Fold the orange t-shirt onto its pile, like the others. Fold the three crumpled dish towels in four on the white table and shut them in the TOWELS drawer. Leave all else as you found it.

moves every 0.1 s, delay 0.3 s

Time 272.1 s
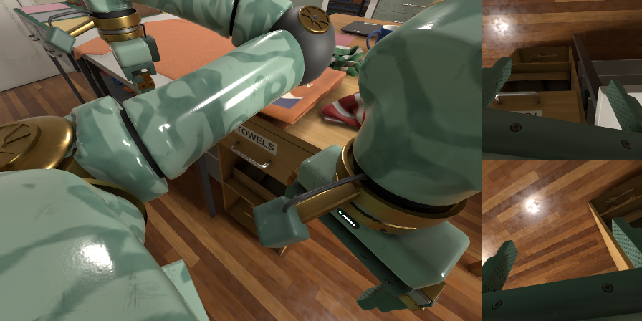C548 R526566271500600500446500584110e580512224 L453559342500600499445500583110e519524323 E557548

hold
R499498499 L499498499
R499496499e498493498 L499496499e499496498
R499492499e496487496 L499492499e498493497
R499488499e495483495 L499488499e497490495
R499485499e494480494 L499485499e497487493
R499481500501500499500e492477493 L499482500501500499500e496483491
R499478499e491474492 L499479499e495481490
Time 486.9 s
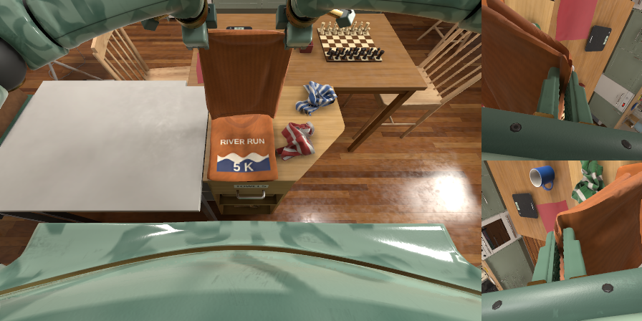C563 R532579381502576564502564424007e591528308 L479579381502576565497435576008e414542311 E500563

R500500529509500500500 L500500529509501499500
R501501531509500500500 L500501531509500500500
R501503531509500500500e484508506 L501502532508500500500
R502504530509500500500 L501503530508500500500
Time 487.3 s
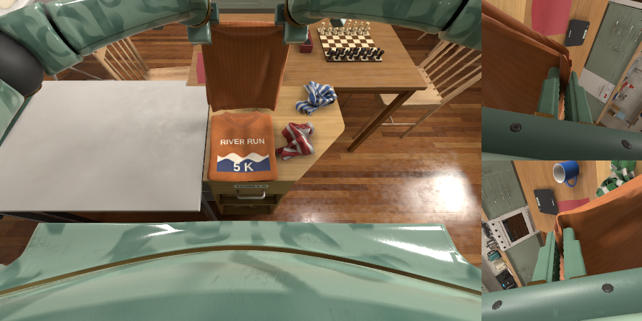C563 R533579393502567574502574433007e588533309 L479579393502566575497425566008e417545312 E500563

R501504526508500500500 L500504526508500500500
R501506519508500500500 L499505519508500500500
R501508513508500500500 L499508513508500500500
R500515508506500500500 L500515508506500499500
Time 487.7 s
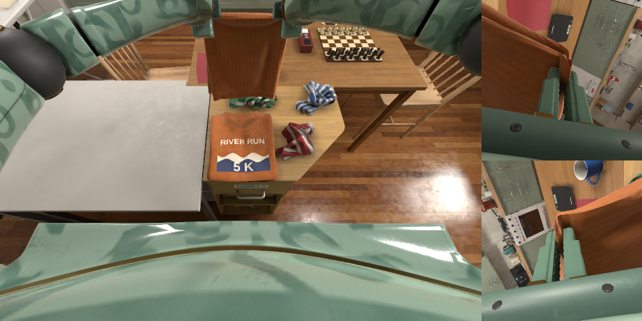C563 R533581406503558582502582442007e582536311 L480581406503558582496418558008e423547313 E500563

R500521504504501500500 L500521504504501499500
R500526502503501500500 L500526502503501500500
R500528499 L499527500
R501526494 L500526494
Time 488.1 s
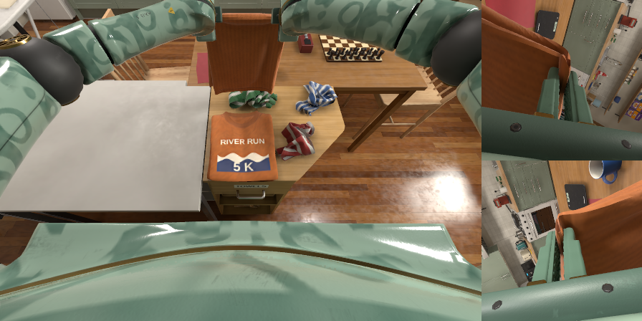C563 R533585413502550587503587450007e578542312 L480585413503549587496413550008e427551313 E500563

R500523488501500500500 L499523487501499500500
R500519483 L499520482
R500518480499500500500e510507496 L499518480499500500500
R500516478497500500500e510503497 L500517479496500500500e489505496
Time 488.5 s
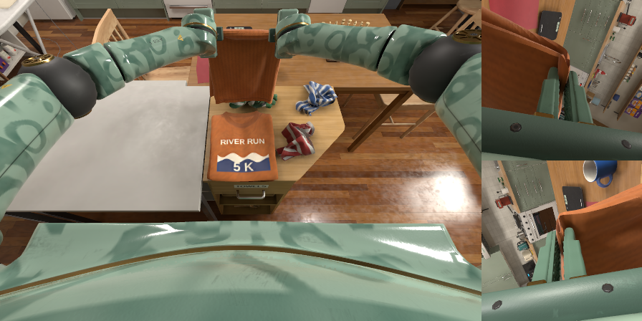C563 R533597412503548588502588452007e576549311 L480597412504548588496412548008e429557312 E500563

R500515478495500500500 L499515478495500500500
R500513477494500500500 L499513477494500500500
R499511476494500500500 L499512476494500500500
R499508479495500500500 L500508480495500500500
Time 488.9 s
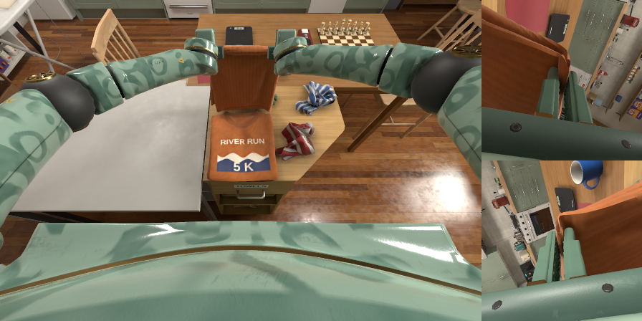C563 R533605405503549587502587451007e580553310 L480605405503549587496413549008e425562310 E500563

R500505485497500500500 L499505485497500501500
L500502492
R500500498 L500501497499500500500
hold
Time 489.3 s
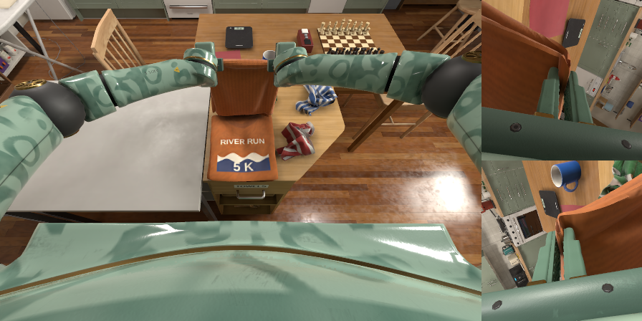C563 R533610395503556583502583444007e584554308 L479610395503556583496417556008e420564308 E500563

hold
hold
hold
hold
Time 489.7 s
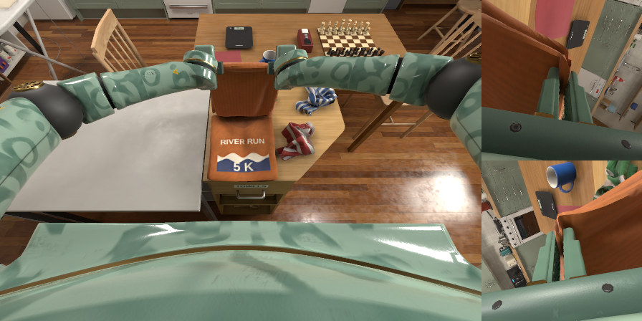C563 R533610394503557582502582443007e585554308 L479611393503557582496418558008e419564307 E500563

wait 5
R500502494499500500500 L500502494
R500505488 L500505488499500500500
R500509481498500500500 L500509482498500500500
R500512477497501500500 L500511478497500500500
R499513476496501500500 L500513476496500500500
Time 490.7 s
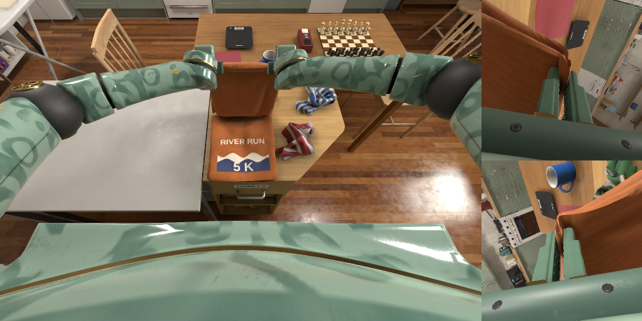C563 R533611393502558582502582442007e586554308 L479611393503557582497418558008e419565307 E500563

R499514476497500500500e505503497 L499513476496500500500
R500514477497500500500e505503497 L499514476497500500500
R500514477497500500500 L500514477497500500500
R499515476497500500500 L500515477497500500500e495506495
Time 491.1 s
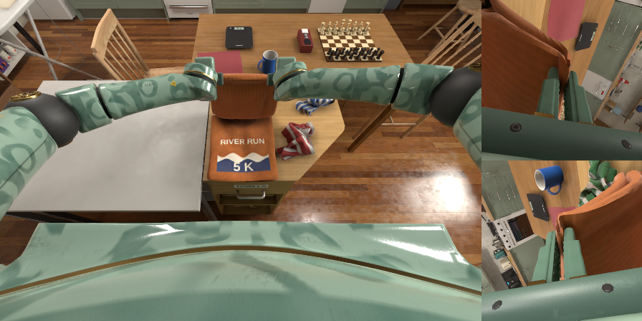C563 R532615384503561579501579439007e588556306 L479615384503561579497421561008e416568305 E500563

R499514477498500500500 L500514477
R500515477498500500500 L499515477498500500500
R500515477498500499500 L499516477
R499516478498500500500 L499516478498499500500
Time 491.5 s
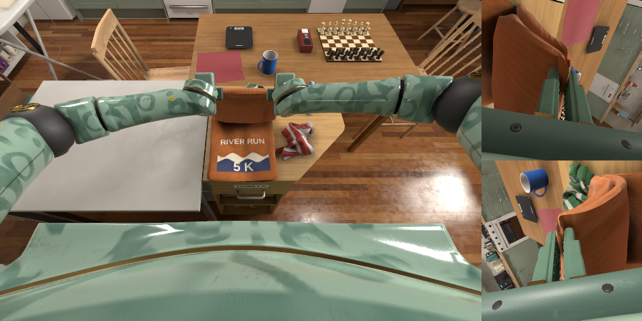C563 R532622375503564577501577436007e591559304 L479621375503564577497424564008e413571302 E500563

R499516478498500500500 L500517477498500500500
R500516478498500500500 L500516478498500500500
R500517478498500500500 L499516478498500501500
R500517479498500500500e500508496 L499517479498500501500
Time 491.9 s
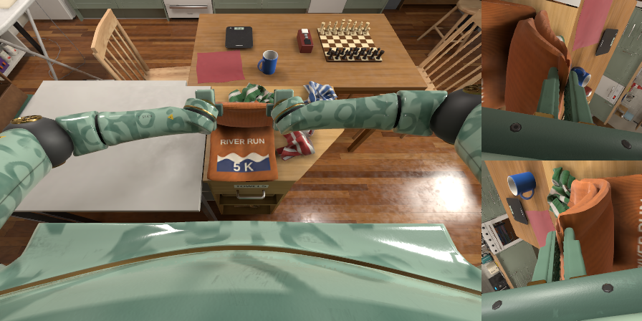C563 R532628365503566575502575434007e592563302 L478628365503566575496425566008e411575298 E500563

R499518479498500500500 L499518480498500500500
R499518480498500500500 L499518480e498507493
R500518479 L500518479498500500500
R500518479498500500500 L500518480
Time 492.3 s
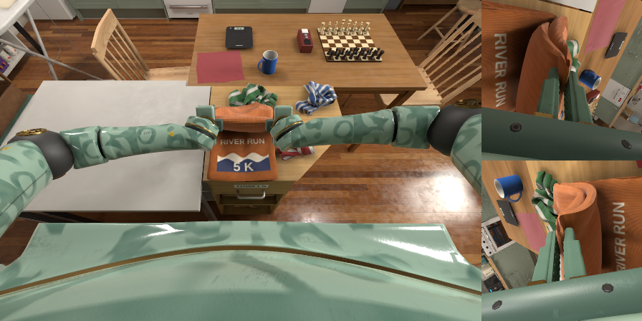C563 R531635356503568573501573432007e593568299 L478635356502568573497427568008e409580295 E500563

R500519480 L500519480
R499519481 L499520480499500500500
R499519481 L499520481
R500520481 L500520482
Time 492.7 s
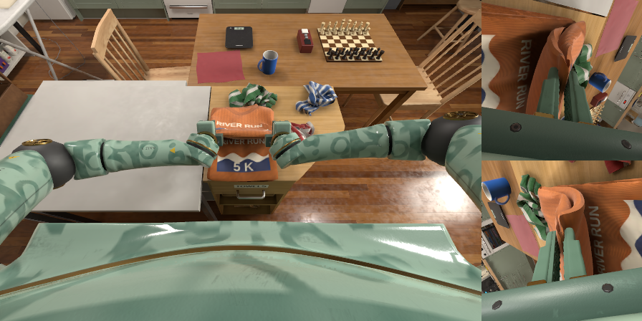C563 R531643347503570571501571430007e593572296 L478643347503570571497429570008e409583291 E500563

R500520482e495511494 L500519482
R500516486 L500516485
R499511490 L499511490
R500506495 L499506495
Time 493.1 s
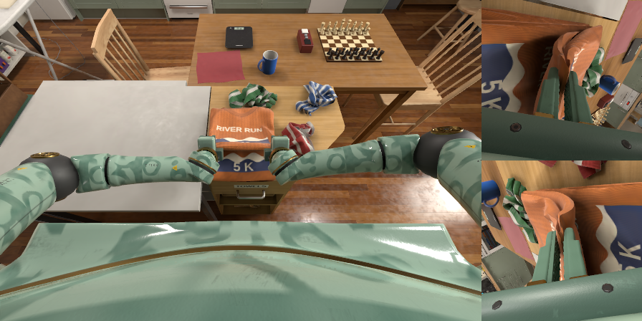C563 R531651340502571571501571429007e592578293 L478651340502571571497429571008e409588287 E500563

hold
hold
hold
R500499499
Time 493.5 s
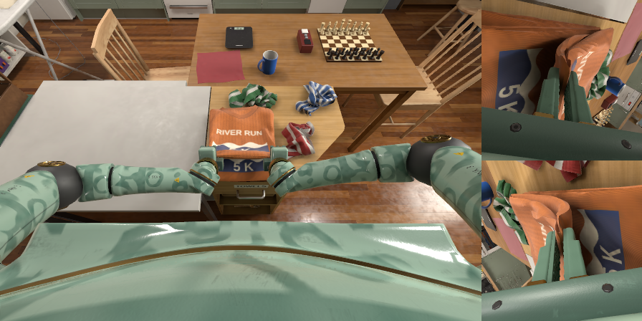C563 R531657335502570571501571429007e591581291 L477657335502571571496429571008e410590284 E500563

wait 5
R501502497501500500500 L501502497501500500500
R501505494502500499500 L502505493502501500500
R502508490503500499500 L502508489504501500500
R502510488504501500500 L501509488505500500500
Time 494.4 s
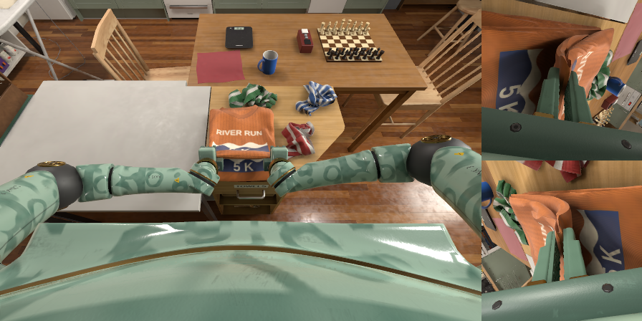C563 R531657335502570571501571430007e591581291 L477657335502570571497429571008e409590284 E500563

R502511486505500500500 L501510487505500500500e504508493
R501510486505500500500 L502510486505500500500
R500509486506500500500 L501510486506500500500
R499509486507500500500 L500509486507500500500
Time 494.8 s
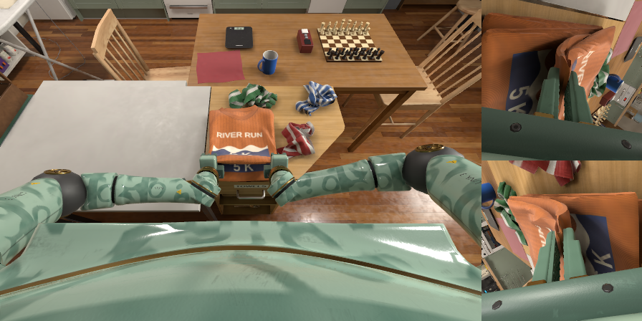C563 R531660331503567574501574433007e591584288 L478660331503566575497425566008e410593281 E500563

R499507488506500499500 L499507488506501500500
R500505491504500499500 L499505491504501500500
R500502496502500500500 L500502495502500500500
hold
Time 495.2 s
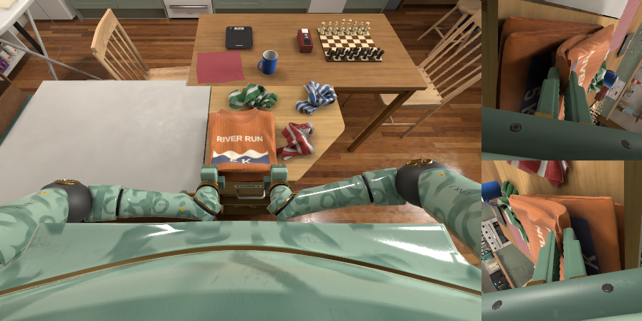C563 R531664325503560580502580440007e589590283 L478664325503559580497420560008e412597277 E500563

hold
R500500500501500500500
hold
L500500500
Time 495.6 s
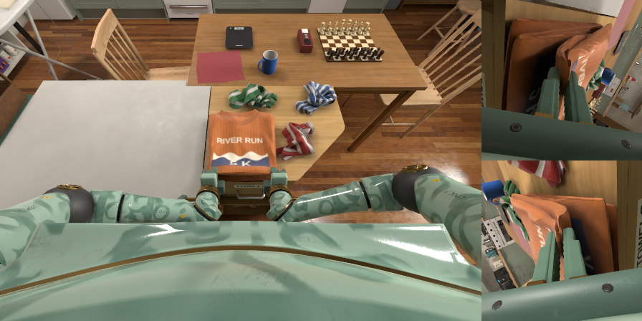C563 R531665324503558581502581442007e588592281 L478665324503557582497418557008e413598275 E500563

hold
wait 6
R501499499500500500510 L500499499500500500508
hold
R500500500500500500510 L500500500500500500511
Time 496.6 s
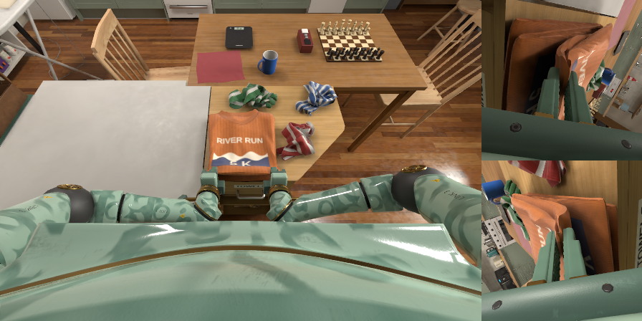C563 R531665324503557582502582443007e588592281 L478665324503557582497418557008e413598275 E500563

R500500500
hold
R501499497 L498499497
R504497493500500500505e503498499 L496497493500500500504
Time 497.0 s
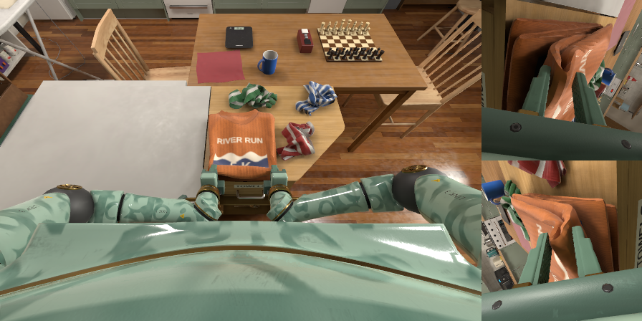C563 R531665324503558582502582442026e588592281 L478665324503557582497418557026e413598275 E500563

R507495488e508497498 L493495488
R509493485499500500500 L490493485499500500500
R511492483496500500500 L488491483496500500500
R512489483493500500504 L487489484493500500504
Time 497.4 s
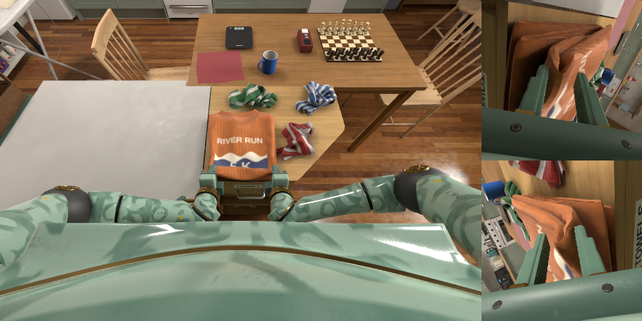C563 R532665322503557582502582442031e589592281 L477665322503557582497418557030e412598274 E500563

R513487486491500500500 L486488486491500500500
R513486488490500501500 L486487489490500500500e480486502
R514486493490501502500 L486486493490499500500
R514486497491503502500 L486486497490498499500
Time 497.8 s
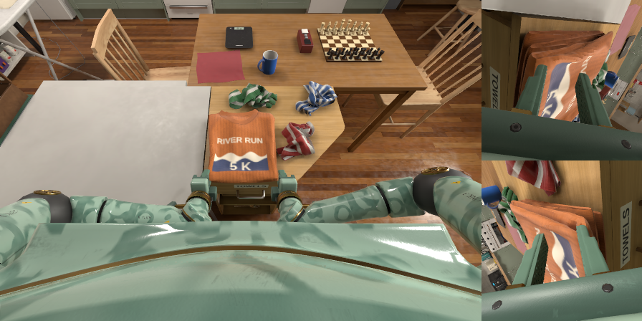C563 R537661315503563577502577437035e596590279 L472661315503563577497423563034e405596272 E500563

R515486499491505503500 L485485500491496498500
R515485500491505503503 L485485501491496498503
R515485500490505504500e516480502 L485485501490496498500
R514485501491506504500e516479503 L486485501490496498500
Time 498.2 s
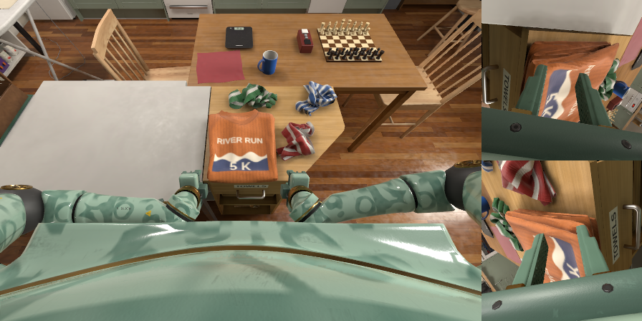C563 R543655312503574568498568426035e604583279 L466655313503574568495433574034e396590272 E500563

R515485501491506504500 L485485502491496498500
R515484502491505503500 L485484502491496498500
R515483502490505503500 L485483503490495498500
R515483503490506504500 L485483504490495498500
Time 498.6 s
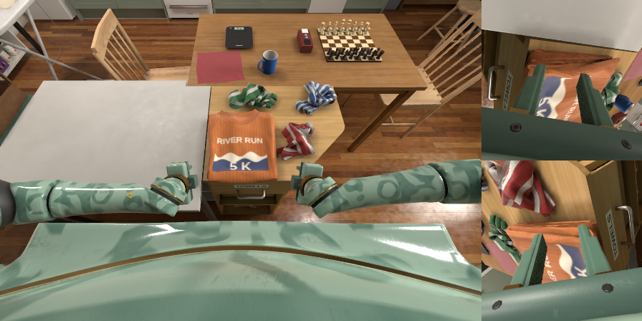C563 R549648312504582557488557418038e612575279 L459648313501582557489444582037e390584273 E500563

R516483504491506504503 L485483505491496498503
R516483505491505504500 L484483506491496497500
R514484505492505503500 L486485505492497498500
R510488504494504502500 L490488504494497499500
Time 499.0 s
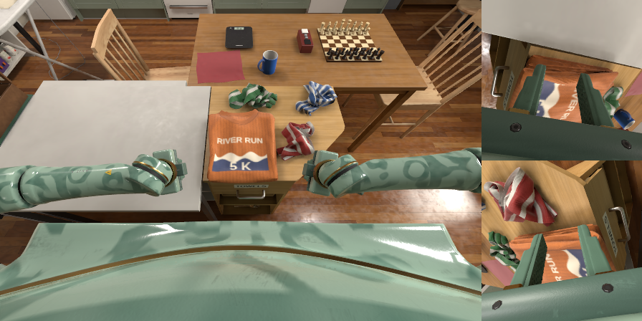C563 R555641313503590544478544413038e618566278 L453641315501589545482456588037e384577274 E500563

R506493503496502501500 L494493503496498499500
hold
R501499500500500500500
hold
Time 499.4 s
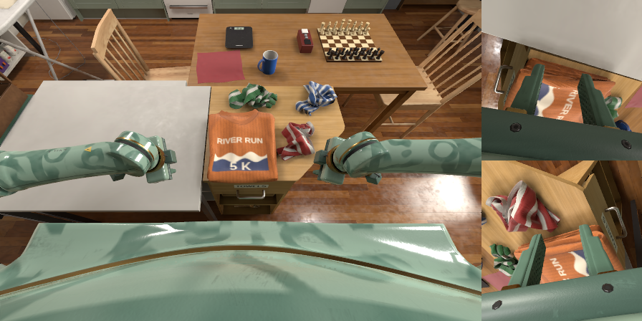C563 R561636315502594535471534410041e623558276 L448636317501594535478466591040e380570275 E500563

L500499500
R501498502499501502500 L499497501e499495503
R503496504496504504500 L497494502
R506493507493506507500 L495490503499499500500
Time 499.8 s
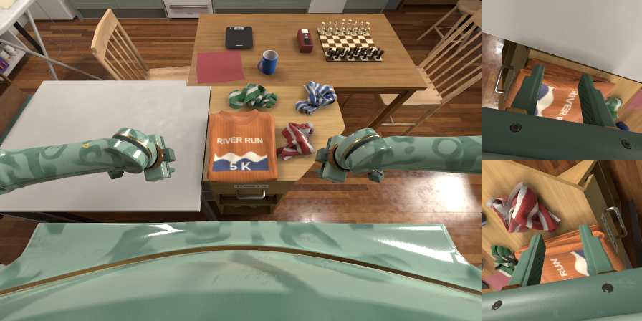C563 R561635315502594534471533410041e624557276 L448635317502594534477467592040e379569275 E500563

R508490510490508509500 L493487504
R509488512489510511500 L492485505499499500500
R508488512489510512500 L491484505499499500500
R509488512489510512500 L491484505
